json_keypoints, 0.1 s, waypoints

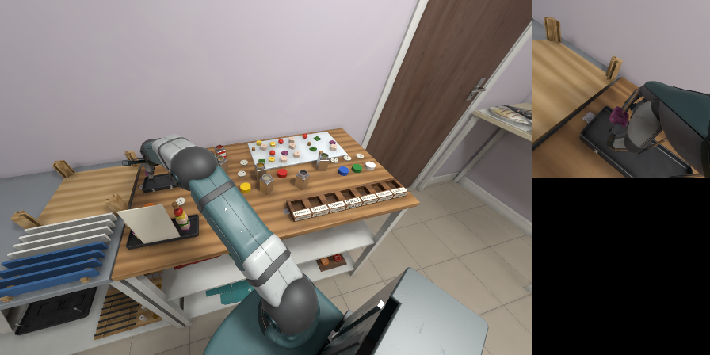R 816 70 920, 12 29 -95, 95 -32 2, 16, tips 17 25 106, 18 67 107, 6 45 63. Base. Head -42 44. Camera 1 118 1521, 54 -48 -69, -67 -74 0
{"arm": {"points": [802.2, 34.9, 1034.2, 799.3, 75.3, 919.9, 833.0, 63.7, 920.5], "thumb": [16.8, 25.4, 106.3], "index": [17.7, 67.2, 106.9], "middle": [6.0, 44.9, 62.7]}, "base": [0.0, 0.0, 0.000], "head": [-0.731, 0.767]}

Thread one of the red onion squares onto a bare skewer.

{"arm": {"points": [802.7, 35.2, 1000.2, 806.0, 72.2, 885.7, 825.8, 65.6, 886.0], "thumb": [16.6, 27.2, 105.0], "index": [18.5, 61.4, 104.7], "middle": [6.0, 44.9, 62.6]}, "head": [-0.728, 0.767]}
